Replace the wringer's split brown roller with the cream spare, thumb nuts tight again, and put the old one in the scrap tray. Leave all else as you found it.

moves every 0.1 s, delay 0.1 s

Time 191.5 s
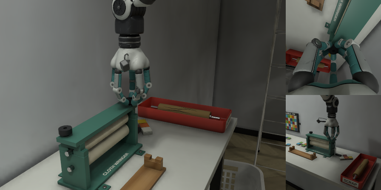C518 R489564435500600500456500590023t500481646i518494645m513515646r489516645l482493646e557443385

R502498501500551500500m485486489
R502498501500551500500
R502498501500550500500
R502498501500550500500
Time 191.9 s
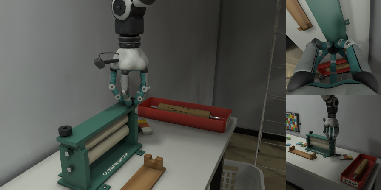C518 R489564435500600499532500595023t500481646i518494645m513515646r489516645l482493646e557443386

R502498500500551500500
R502499500500551500500
R502499500500551500500
R502498500500551500500
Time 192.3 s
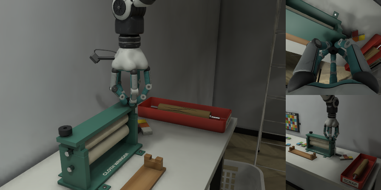C518 R489564435500600499589501546023t500481646i518494645m512515646r488516645l481493646e557443386

R502498500500550499500i483504490l519508488
R502499500500549499500
R502498500500540500500
R502498500500521500500
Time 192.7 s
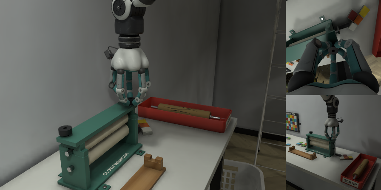C518 R489564435500600500596500472023t500481646i518494645m512515646r488516645l481493646e557443386

hold
hold
Rt500511494i486504492m488489491r510488492l515507491
R501498500500499500500t500504498i495501497m495496497r504495497l506503497
R501498500500498500500t500499500i501500500m500501500r499500500l499500500
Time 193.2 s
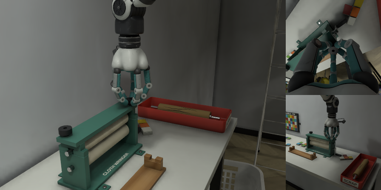C518 R489564435500600500589500454023t500481646i518494645m512516646r488516646l481493646e557443386

R502498500500496500500
R502498500500486500500t500499500m501500500r500501500
R501499500500473500500i500499500m501500500l500500499
R501499500500461500500t500498499i502499499m502502499r499502499l498500499
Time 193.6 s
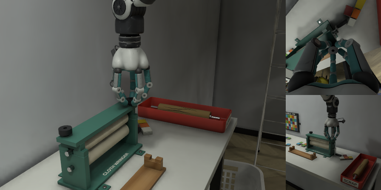C518 R489564435500600500593500463027t500479646i520494646m513517646r487517646l479492647e557443386

R501499499500453500500t500497500i503498500m502502500r499503499l498501499
R501499499500450501500t500498500m501502500l498500500
R501499500500449501500i501499500r500501500l499500500
R501499501500450500500t500499500i502500500m500502500l498500500
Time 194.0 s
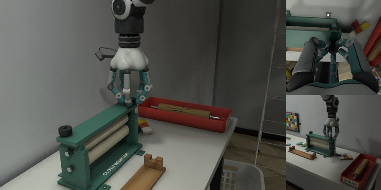C518 R489564435500600500596500529032t500476646i522493645m515518646r486520645l477492646e557443385

R501499500500450500500t500498501i502500501r499501501
R501499499500449500500m501502501
R501499500500449500500l499500501
R501499500500450500500
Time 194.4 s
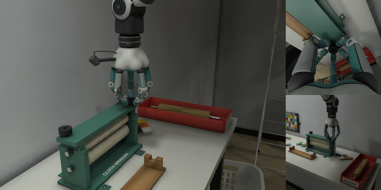C518 R489564435500600500548500588034t500475647i524492646m515520646r485520646l476492646e557443385

R502499500500450500500
R501499500500449500500
R501499500500449500500
R501499500499450500500
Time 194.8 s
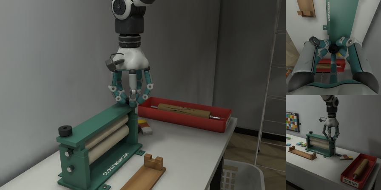C518 R489564435500600500474500596035t500474647i524492646m516521647r485521646l475492647e557443385

R501499500499450500500
R501500500500450501500
R501499500500449501500
R501498500500449500500
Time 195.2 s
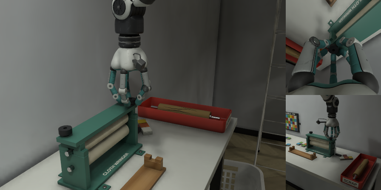C518 R489564435500600500414500551036t500474647i524492646m516521647r485521646l475492647e557443386

R501499500500450500500
R501500499500450500500
R501499500500449500500
R501499500500449500500
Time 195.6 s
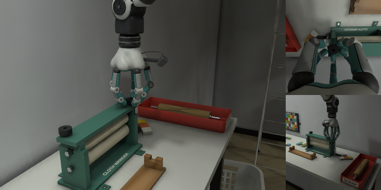C518 R489564435500600500403500477036t500474647i524492646m516521647r485521646l475492647e557443386

R502499500500450501500
R502499499500450501500
R501498500501449500500
R501499500501449500500
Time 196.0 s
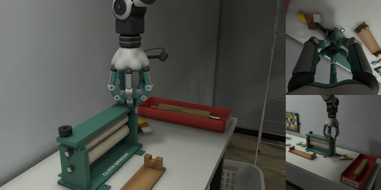C518 R489564435500600499446499416036t500474647i524492646m516521647r485521646l475492647e557443386

R501499500500450500500
R501499500500450500500
R501499500500450500500
R501499499500450500500
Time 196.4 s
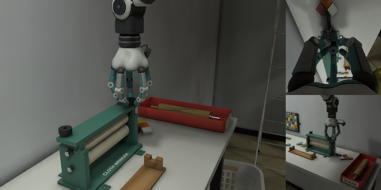C518 R489564435500600500520500402036t500474647i524492646m516521647r485521646l475492647e557443385

R501499500500460500500
R501499500500480500500
hold
hold
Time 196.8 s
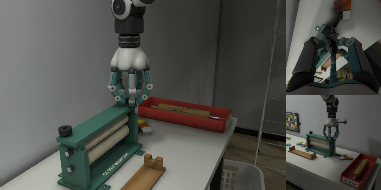C518 R489564435500600500569500428036t500474647i524492646m516521647r485521646l475492647e557443385

Rt500502500i499500500m499499500l502501500
Rt500506500i496501500m497496500r502497501l505502500
Rl506502500
R501499500500503501500t500505500i495501500m496496500r503496500l506502500
R501499500500514501500t500502499i499500499m499498499r501498499l502501499
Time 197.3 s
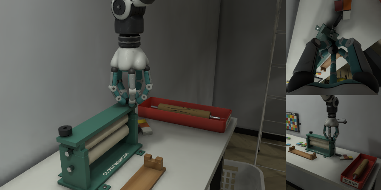C518 R489564435500600500569500428029t500479647i522493647m514518647r486519647l479493647e557443385

R502499500500527500500t500505497i494502497m495494496r505493496l507502496
R502500500500539500500t500509495i489504494m492490493r507489493l513503493
R501499500500547500500t500510494i487505493m491489492r508488492l515503491
R501499500500550500500t500511494i486506492m490488492r509487492l517503491
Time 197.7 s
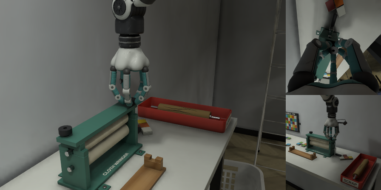C518 R489564435500600500537500407024t500481646i519493646m512516646r488517646l480495646e557443385

R501499500500551500500t500512494i485506491m489487491r510486491l518503490
R501498500500551500500t500513493i483507490m488485490r511485490l520504489
R501498500500550500500
R501498500500550500500l520503489
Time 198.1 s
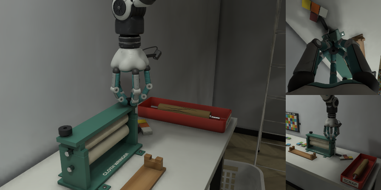C518 R489564435500600500462500407023t500482646i518493645m512516646r488517646l481495646e557443385

R501498500500551500500m488485489
R501498500500551500500
R501498500500551500500
R501498500500550501500
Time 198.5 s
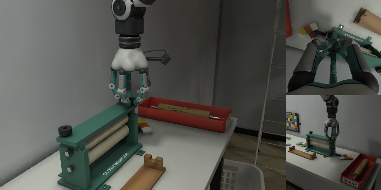C518 R489564435500600500409500460023t500482646i518493645m512515646r488516646l481495646e557443385

R501498500500550501500
R501498500500551500500
R501499501500551500500i483508490l520502488
R501499501500551500500
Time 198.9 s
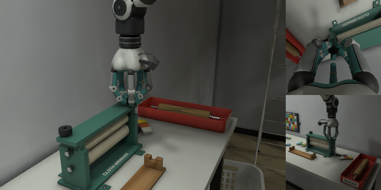C518 R489564435500600500406500535023t500482646i518493645m512515646r488516646l481495646e557443385

R501498501500551500500
R501498501500550500500
R501498501500550500500
R501499501500551500500
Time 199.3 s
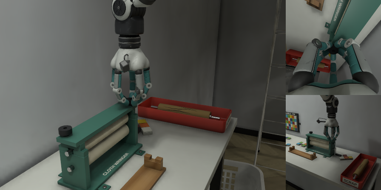C518 R489564435500600500457500590023t500481646i518493645m512515645r488516645l481494646e557443385

R501499501500551500500
R501498501500550500500
R502498501500550500500i484509490m488486490l521501489
R502499500500551500500
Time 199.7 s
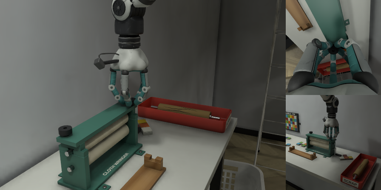C518 R489565435500600500532500595023t500481646i518493645m512515645r488516646l481494646e557443386

R502499500500551500500
R502499500500551500500
R502499500500551500500
R502499500500550500500
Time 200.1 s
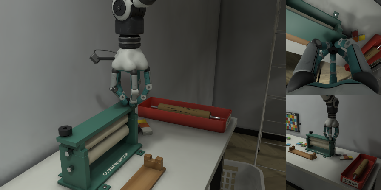C518 R489565435500600499589501546023t500481646i518494645m511515645r487516646l481494646e557443386

R502499500500550500500
R502499500500550499500
R502499500500540499500i483508490r512487491l521502488
R501499500500520500500
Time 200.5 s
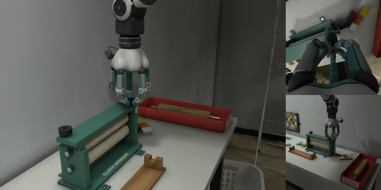C518 R489565435500600500596500471023t500481646i518494645m511515645r487516646l481494646e557443386

hold
R502499500500501500500t500512494i486507492m490488492r511489492l519502490
Rt500509495i490506494m493491494r509492494l515500492
Rt500510494i489506493m492490493r510491493l516501491
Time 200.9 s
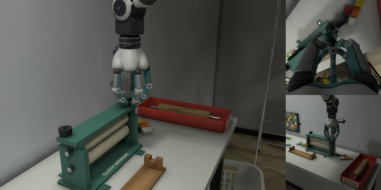C518 R489565435500600500589500454023t500481646i518494645m511516645r487516646l481494646e557443386

Rt500506498i493503497m495494497r506495497l509501496
R501499500500499500500t500501500i499500500m499499500r501499500l501500500
R501498500t500499500i501500500m500501500r499500500l499500500
R501499500500499500500r500500499
R501499500500493500500t500500499m500501499r500501499l500500499
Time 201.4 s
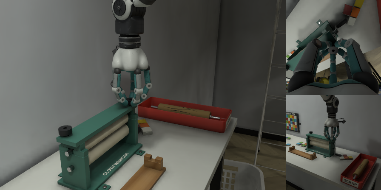C518 R489564435500600500589500455026t500480647i520493646m512517646r486517647l480493647e557443386

R501499500500481500500t500499499i501500499m501501499l500499499
R501499499500468500500t500497500i503499500m503503500r499503500l497499500
R501499499500457500500t500497500m502502500r499503500l497499500
R501499500500451501500t500497500i501499500r499502500
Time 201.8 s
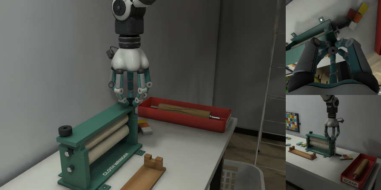C518 R489564435500600500598500481029t500478646i521493645m513518645r485518646l479493646e557443386

R501499500500450501500i501500500
R502499500500450500500i501500500m501501500l499500500
R501499500500449500500i502500501m501501501
R501499500500449500500t500499501r500501501
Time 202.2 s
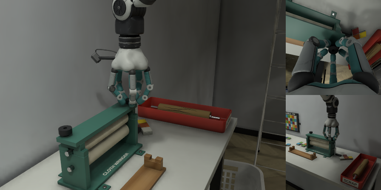C518 R489564435500600500585500553034t500475646i523492645m514520646r485520646l476492646e557443386

R501499500500450500500m501501501
R501499500500450501500
R501499500500449501500
R501499500500449500500
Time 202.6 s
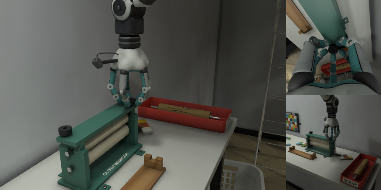C518 R489564435500600500523500597036t500474647i524492646m515521647r484521647l476492646e557443386

R501499500500450500500
R501499500500450500500
R502499500500450500500
R501499500500449500500
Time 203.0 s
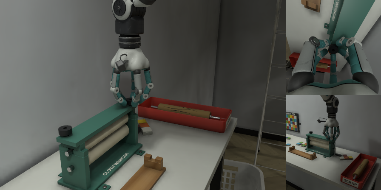C518 R489564435500600500449500586036t500474647i524492646m515521647r484521647l476492646e557443386

R501499500500449500500
R501499499500450500500
R501499499500450500500
R501499500500449500500
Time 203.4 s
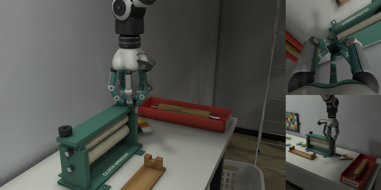C518 R489564435500600500403500526036t500474647i524492646m515521647r484521647l476492646e557443386

R501499500500449500500
R501499500500450501500
R501499500500450501500
R502499500500449500500
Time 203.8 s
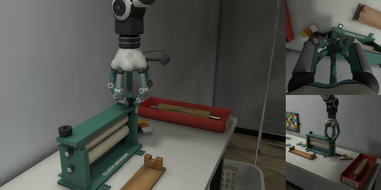C518 R489564435500600500413500451036t500474647i524492646m515521647r484521647l476492646e557443386

R501499500500449500500
R501499500500450500500
R501499500500450500500
R501499500500449501500
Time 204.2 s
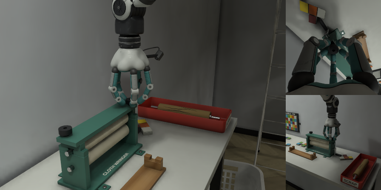C518 R489564435500600500471500404036t500474647i524492646m515521647r484521647l476492646e557443386

R501499500500449501500
R501499500501450500500
R501499499501452500500
R501499499500468500500
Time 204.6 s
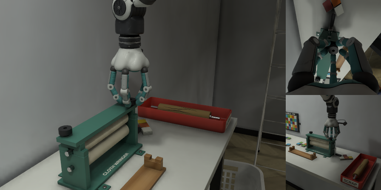C518 R489564435500600500546500411036t500474647i524492646m515521647r484521647l476492646e557443386

R501499500500488500500
hold
hold
Rt500503500i498501500m498498500r502497500l502501500
Rt500506500i496501500m497496500r503496500l504501500
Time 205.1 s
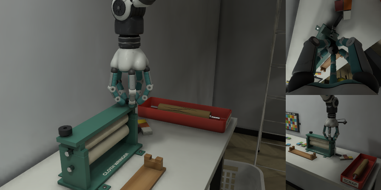C518 R489564435500600500569500428036t500474647i524492646m515521647r484521647l476492646e557443385

Rm497496500r504495500
R502499500499503500500t500505500i496501500m497496500r503496500l504501500
R502499500499514500500t500503499i497501499m498497498r503497498l503501499
R501499500500527500500t500508496i490503495m493490494r507491494l510504495
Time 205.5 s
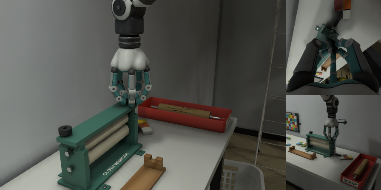C518 R489564435500600499566499425027t500479647i520493646m513518647r487517647l479493647e557443386

R501499500500539500500t500514492i484505490m489485489r511485489l517506490
R501499500500547500500t500515491i483506489m488484488r511483488l518506489
R501498500500550500500
R501498500501551500500i484505491m487484489l517505490
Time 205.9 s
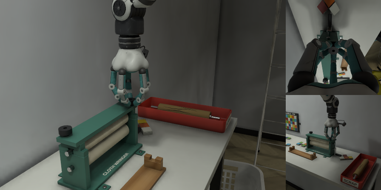C518 R489565435500600499510499401023t500481646i518494645m512516646r489516646l481494645e557443386

R501498500500551500500
R501498500500550500500
R501498500500550500500
R501498500500551500500
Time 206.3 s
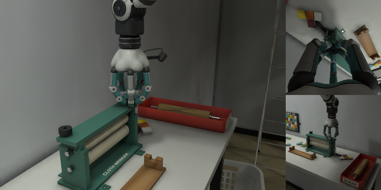C518 R489565435500600500438500421023t500481646i518494645m512516646r489516646l482493645e557443386

R501498500500551500500
R501498500500551500500
R501498500500550500500
R501498500500550500500
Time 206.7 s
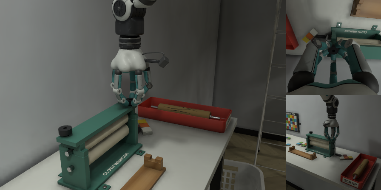C518 R489565435500600500401500487023t500481646i518494645m512516646r489516646l482493645e557443386

R501498500500551500500
R501498500500551500500
R501498500500551500500
R501498500500551500500l516507490
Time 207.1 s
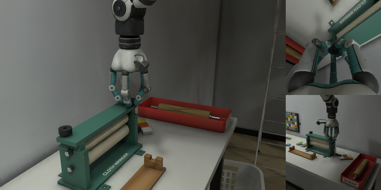C518 R489565435500600500420500560023t500481646i518494645m512516646r489516646l482493645e557443386

R501498500500550500500
R501498501500550500500
R501498501500551500500
R501498500500551500500
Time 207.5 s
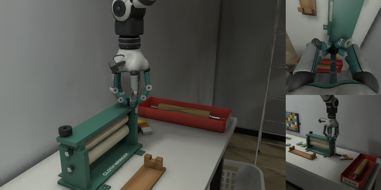C518 R489565435500600500484500599023t500481646i518494645m512516646r489516646l481494645e556443386

R501498500500550500500
R501498500500550500500
R502498500500551500500
R502498500500551500500
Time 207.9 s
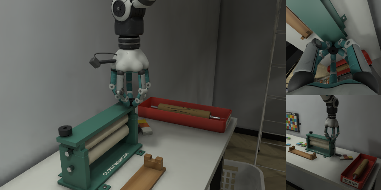C518 R489565435500600500557500582023t500481646i518494645m512516646r489516646l481494645e556443386

R501498500500551500500
R501498500500551500500
R502498500500550500500
R502498500500550500500
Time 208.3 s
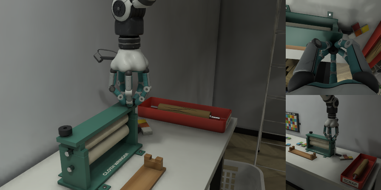C518 R489565435500600500598500518023t500481646i518494645m512516646r489516646l481494645e556443386

R501498500500550500500
R501498500500540500500
R501498500500520500500i484504491m487485488
hold
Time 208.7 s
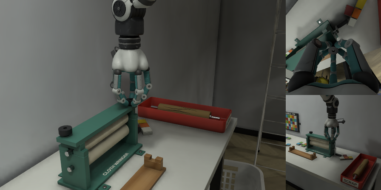C518 R489565435500600499590500456023t500481646i518494645m512516646r489516646l481494645e557443386

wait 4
R501497500
hold
hold
Rt500508496i491502496m492491495r506491495l509504495
Rt500501500i499500500m499499500r501499500l501500500
Rt500499500i501500500m500501500r500501500l499500500
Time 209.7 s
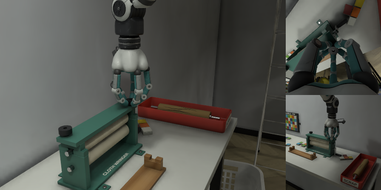C518 R489565435500600499589500455024t500480646i518494645m512517646r488516646l481494645e557443386

R501497500500497500500
R501498500500486500500t500499499i500500499m500500499r500500499l500500499
R501498500500474500500i501499499m501500499r500500499l499500499
R502499499500462501500t500497499i503499499m502502499r498502499l498499499
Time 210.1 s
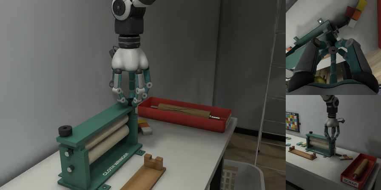C518 R489564435500600500595500469028t500479646i520494645m513518646r487518646l479492646e557443386

R502499499500453501500t500498500i503498500l498500500
R502499500500450500500t500498500m501501500
R501500500500449500500t500498501i501499501m500501501
R501500500500449500500i501500501m500501501r499501501l499500501
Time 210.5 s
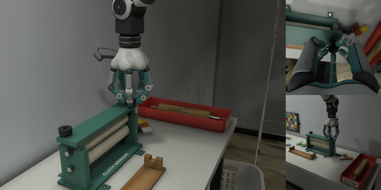C518 R489564435500600500593500538032t500476646i523492645m514520645r486519646l477492645e557443386

R501499500500449500500t500498501i501500501m501501501l498500501
R501499500500449500500i501500501r499501501
R501499500500449501500
R501499500500449501500
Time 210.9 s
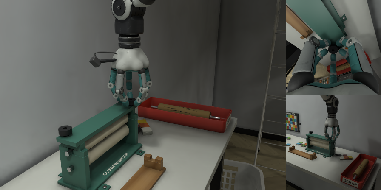C518 R489564435500600500539500592035t500474647i524492646m515520646r485521647l476492646e557443386

R501499500500449500500
R501499500500449500500
R501499500500449500500
R502499500500449500500
